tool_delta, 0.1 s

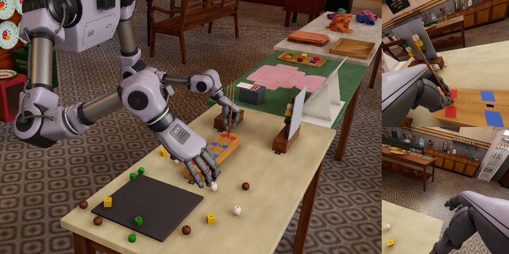R 37 523 893, 15 93 34, 85 6 -53, 96, tips 15 -12 123, 26 105 124, 5 106 125, -16 106 122, -40 102 103. L 205 769 1624, -4 96 -27, -100 -5 -3, 0, tips 15 -40 124, 21 -53 125, 5 -45 64, -12 -42 57, -28 -39 52. Base. Camera 857, 2 43 90, 100 -6 0

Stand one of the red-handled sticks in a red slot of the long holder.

R500500500 L498499506500500500501t501500500i500500500m500500500r500500500l500500500 B500500500
